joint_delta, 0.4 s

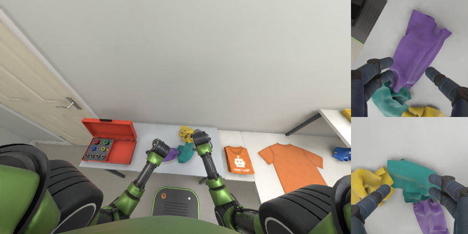R joints -20 -7 111 -16 -68 -155, 463 -109 132, -1 0 -100, -100 5 1, 60, tips 0 -39 145, 12 37 147, -12 38 147. L joints -26 -17 117 -33 -79 -121, 386 138 116, 0 -1 -100, 84 54 -1, 49, tips 0 34 146, 12 -33 146, -12 -32 147. Torso joints 744. Base. Camera 105 6 941, 59 5 -81, 8 -100 0

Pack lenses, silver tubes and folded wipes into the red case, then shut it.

R500500500500500500501t500500500i500500500m500500500 L483538441450408663501t500501500i500500500m500499499 B500500500
